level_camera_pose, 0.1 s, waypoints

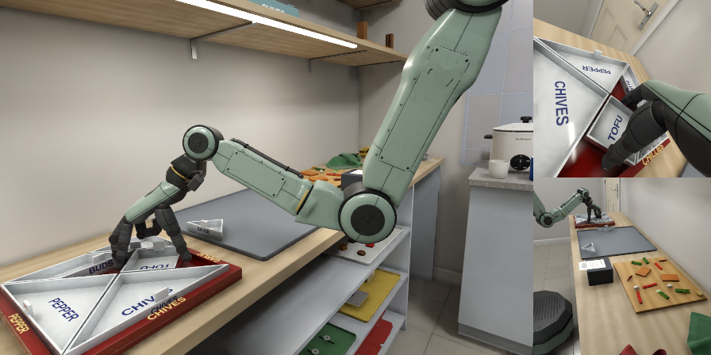R -250 293 615, 0 100 2, -100 0 -10, 114, tips 19 -10 148, 31 123 150, 9 123 150, -13 49 77. Base. Camera 333, -1 21 98, 100 4 0
R438573404500600502400500490114t500500500i500500500m500500500r500500500 B500500500

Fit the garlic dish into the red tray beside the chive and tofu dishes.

R438572404499600502400500490114i500499500r500499502
